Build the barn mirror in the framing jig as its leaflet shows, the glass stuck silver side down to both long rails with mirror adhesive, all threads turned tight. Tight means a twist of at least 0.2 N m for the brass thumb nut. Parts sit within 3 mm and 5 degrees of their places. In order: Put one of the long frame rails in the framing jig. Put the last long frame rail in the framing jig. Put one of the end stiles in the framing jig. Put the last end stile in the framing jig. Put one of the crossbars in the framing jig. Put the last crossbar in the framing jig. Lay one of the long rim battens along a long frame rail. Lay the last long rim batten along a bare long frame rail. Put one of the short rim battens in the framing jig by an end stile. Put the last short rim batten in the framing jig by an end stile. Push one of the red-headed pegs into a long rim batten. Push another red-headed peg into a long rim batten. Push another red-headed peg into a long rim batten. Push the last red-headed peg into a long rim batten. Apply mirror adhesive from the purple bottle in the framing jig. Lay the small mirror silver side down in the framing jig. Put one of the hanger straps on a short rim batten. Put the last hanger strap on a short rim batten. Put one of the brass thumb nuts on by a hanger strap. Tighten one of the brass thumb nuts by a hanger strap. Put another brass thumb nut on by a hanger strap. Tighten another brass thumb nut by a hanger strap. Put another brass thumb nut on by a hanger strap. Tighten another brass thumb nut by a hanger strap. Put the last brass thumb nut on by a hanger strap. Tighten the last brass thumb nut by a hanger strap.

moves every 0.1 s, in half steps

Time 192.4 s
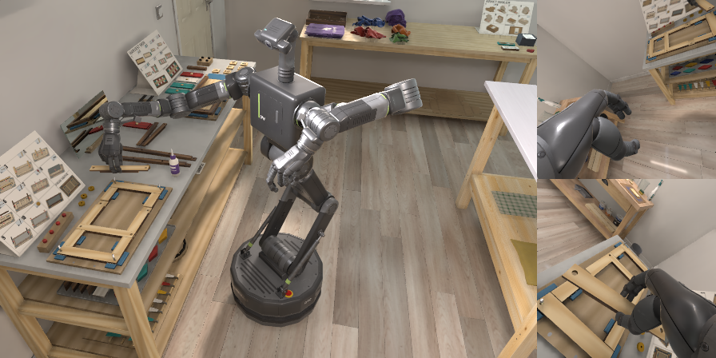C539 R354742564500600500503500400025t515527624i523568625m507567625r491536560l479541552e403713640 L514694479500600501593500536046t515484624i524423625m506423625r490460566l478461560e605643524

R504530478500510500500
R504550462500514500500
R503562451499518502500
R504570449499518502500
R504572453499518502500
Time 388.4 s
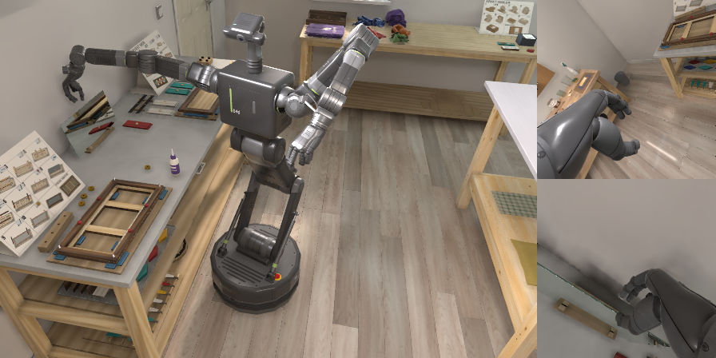C539 R274727681521598496404522518026t515526624i524567626m506567625r490540566l478539560e364684690 L528694506500600500576500566046t515484624i524423625m506423625r490460566l478461560e581623585

R509516495t501511497i499493498m500495498r500500499l501501499
R511528494499502502500t500502500i500497500m500498500r500500501l501500500
R513536495t501505499i500497499m500497499r499500500
R512538497t502518494i499491497m500491497r500501498l500500498
R511534496t500499500i500499500m500500501r500501500l500501500
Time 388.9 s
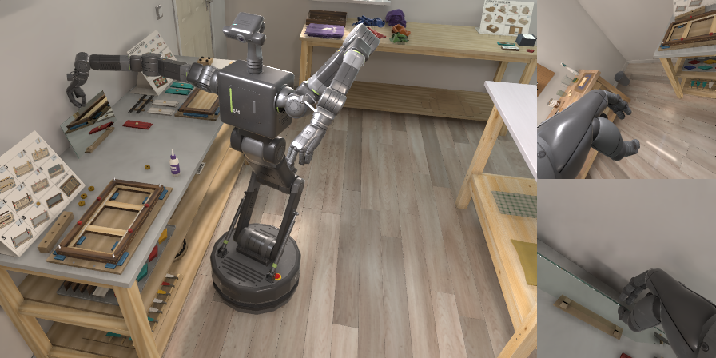C539 R277736681521598496404521519002t516541621i523558623m506559623r490540564l479539558e367689695 L528694506500600500576500566046t515484624i524423625m506423625r490460566l478461560e581623585

R507528494t500507498i499496499m500496499r500500499l500500499
R506524496t499489504i501506502m500504502r500500502l500500501
R502514496
Rr500500501
hold
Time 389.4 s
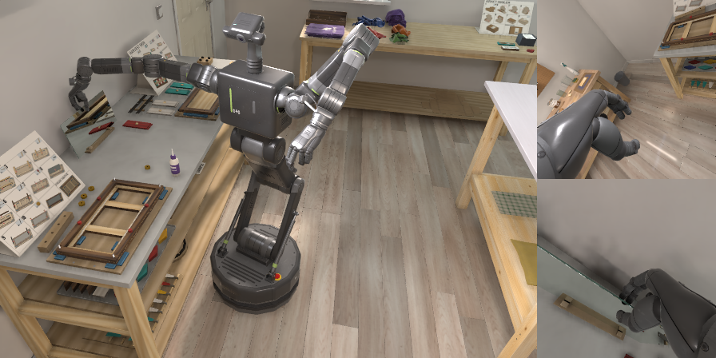C539 R278740681521598496404521519018t515530625i524563625m506563625r490540566l479539559e368691696 L527694506500600500576500566046t515484624i524423625m506423625r490460566l478461560e581623585

hold
hold
hold
hold
R503498499
hold
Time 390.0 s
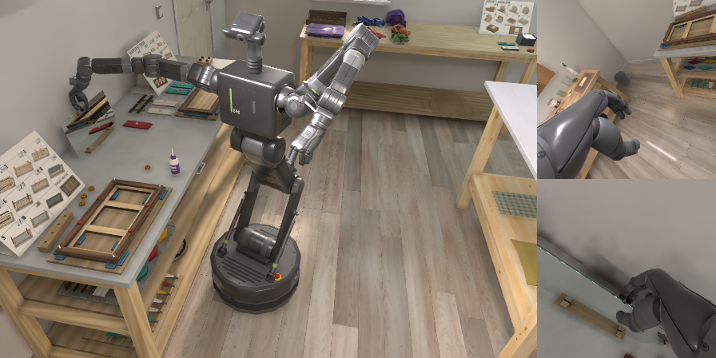C539 R278740681521598496404521519018t515530625i524563625m506563625r490540566l479539559e368691696 L528694506500600500576500566046t515484624i524423625m506423625r490460566l478461560e581623585

hold
R502496496
hold
Rt500504500i500497500m500498500
Rt500507500i500495500m500495500
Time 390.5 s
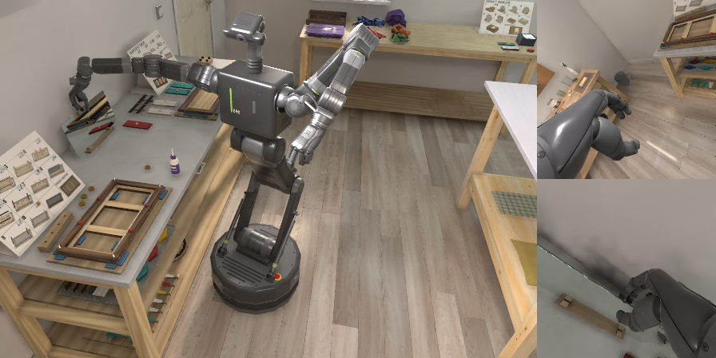C539 R278740681521598496404521519015t515532625i524562625m506562625r490540566l479539559e368691697 L528694506500600500576500566046t515484624i524423625m506423625r490460566l478461560e581623585

Ri500495500
Rt500506500i500495500m500495500
Rt500505500i500495500m500495500
Rt500506500i500495500m500495500
Ri500494500m500495500
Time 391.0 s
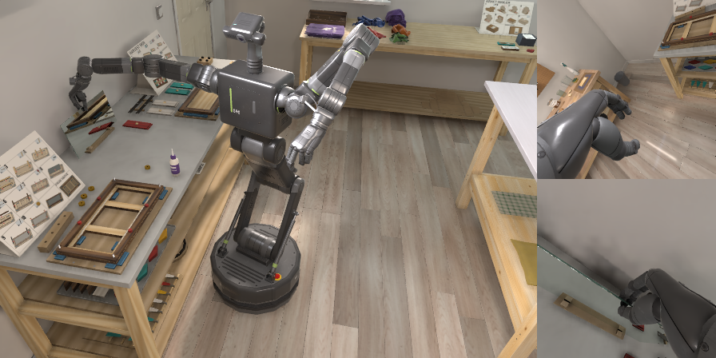C539 R278740681521598495404521519001t515539625i524555626m506555626r490540566l479539559e368691697 L528694506500600500576500566046t515484624i524423625m506423625r490460566l478461560e581623585

Rt501507498i499497499m500498499
Rt502516493i498493496m499494496r500500498l500500498
Rt503525488i497490494m499490493r500500497
Rt503526488i497488495m499489494r500500497l501500497
Rt503526488i497488495m499489494r500500497
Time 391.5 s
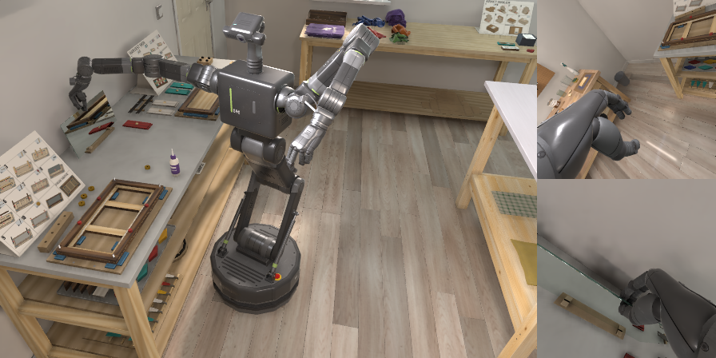C539 R278740681521598496404521519000t515542624i524554625m506554625r490540563l479539557e368691697 L528694506500600500576500566046t515484624i524423625m506423625r490460566l478461560e581623585

Rt503527487i497487494r500500497l501501498
Rm499488493r500500497l501501498
Rr500500497l500500498
Rm500488494l500500498
Rt504527487r500501497l500500498
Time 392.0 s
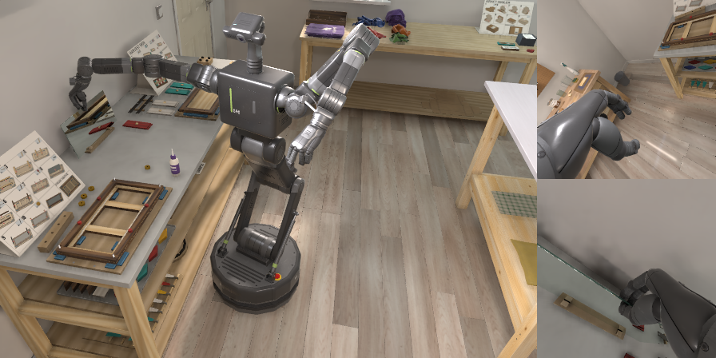C539 R278740681521598496404521519000t515542624i525554625m505554625r490540559l479540553e368691697 L528694506500600500576500566046t515484624i524423625m506423625r490460566l478461560e581623585

hold
Rr500497500l500501499
hold
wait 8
R499488497
R495476497
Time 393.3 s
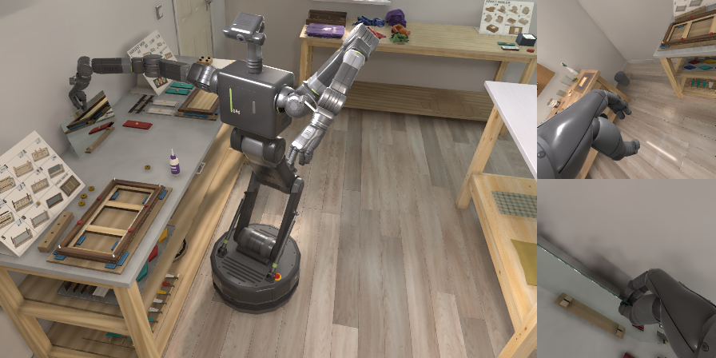C539 R278739681521598496404521519000t515542624i525554625m505554625r491538558l479541552e368691697 L528694506500600500576500566046t515484624i524423625m506423625r490460566l478461560e581623585

R490458498
R489444495501500503500
R494428495502500505500
R500416496503500508500
R508402493503500512500
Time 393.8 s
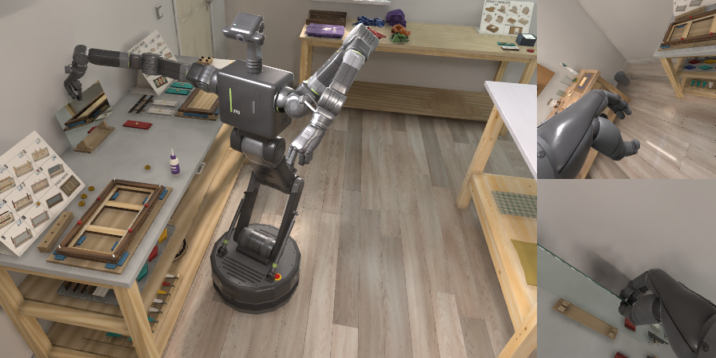C539 R276724681517599497403517520000t515542624i525554625m505554625r491538558l479541552e367688695 L527694506500600500576500566046t515484624i524423625m506423625r490460566l478461560e581623585

R516394494504500515500
R520392494505500518500
R519396493504500520500
R516414494504500515500
R511434494504500511500
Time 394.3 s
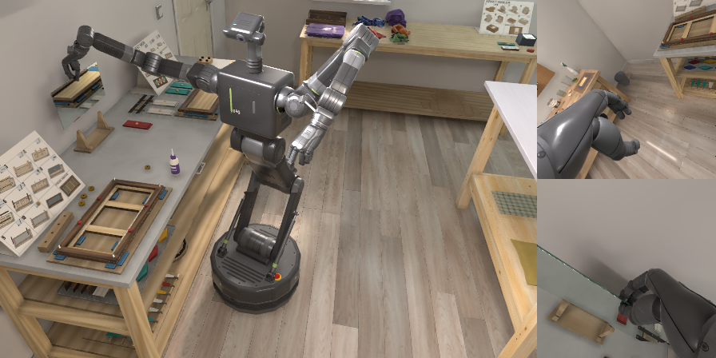C539 R279699681501600500402501520000t515542624i525554625m505554625r491538558l479541552e368689696 L528694506500600500576500566046t515484624i524423625m506423625r490460566l478461560e581623585

R507464494
hold
hold
hold
R528494511
